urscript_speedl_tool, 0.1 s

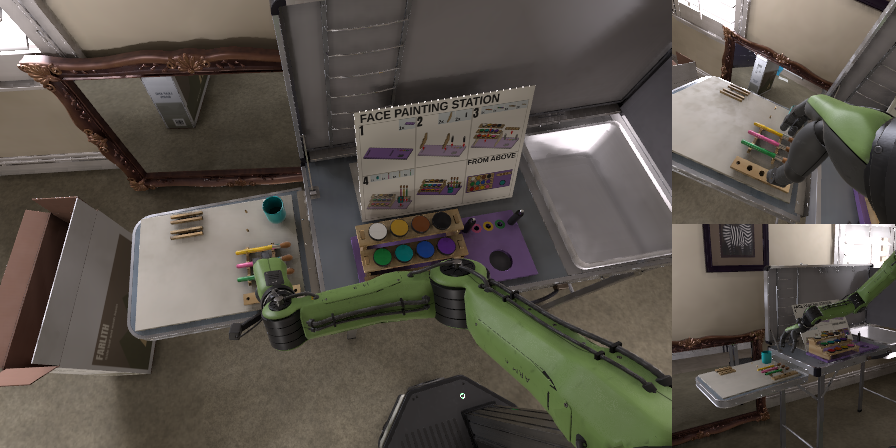R -179 785 206, -25 97 5, -18 -10 98, 64, tips 15 7 124, 23 86 125, 6 86 125, -10 40 66. Base. Camera 1691, -2 91 41, 100 2 0

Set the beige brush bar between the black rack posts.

speedl(in_tool([-0.024, -0.006, 0.104, 0.00, 0.00, 0.00]), a=5)
rq_move(84)
set_thumb([0.000, 0.000, 0.000])
set_index([0.000, 0.000, 0.000])
set_middle([0.000, 0.000, 0.000])
set_ring([0.000, 0.000, 0.000])
set_base([0.000, 0.000, 0.00])
